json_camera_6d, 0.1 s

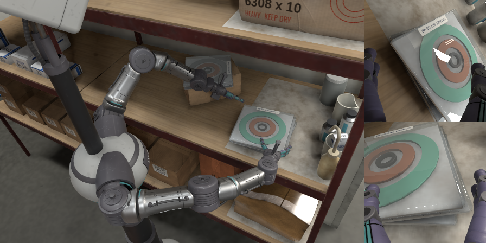R 328 82 1083, 41 -42 81, 90 32 -28, 83, tips 0 -50 96, 8 49 97, -8 49 97. L 209 -90 1191, 87 37 34, 26 24 -93, 83, tips 0 50 96, 8 -49 97, -8 -49 97. Camera 2033, -11 -71 -70
{"right": {"position": [0.328, 0.082, 1.083], "rotation": [0.139, -0.848, -0.512, 0.903, 0.320, -0.285], "gripper": 0.083, "thumb": [0.000, -0.050, 0.096], "index": [0.008, 0.049, 0.097], "middle": [-0.008, 0.049, 0.097]}, "left": {"position": [0.209, -0.090, 1.191], "rotation": [0.424, -0.898, -0.115, 0.263, 0.244, -0.934], "gripper": 0.083, "thumb": [0.000, 0.050, 0.096], "index": [0.008, -0.049, 0.097], "middle": [-0.008, -0.049, 0.097]}}

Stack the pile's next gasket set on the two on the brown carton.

{"right": {"position": [0.317, 0.081, 1.088], "rotation": [0.145, -0.847, -0.511, 0.903, 0.324, -0.281], "gripper": 0.083, "thumb": [0.000, -0.050, 0.096], "index": [0.008, 0.049, 0.097], "middle": [-0.008, 0.049, 0.097]}, "left": {"position": [0.209, -0.090, 1.191], "rotation": [0.424, -0.898, -0.115, 0.263, 0.244, -0.934], "gripper": 0.083, "thumb": [0.000, 0.050, 0.096], "index": [0.008, -0.049, 0.097], "middle": [-0.008, -0.049, 0.097]}}
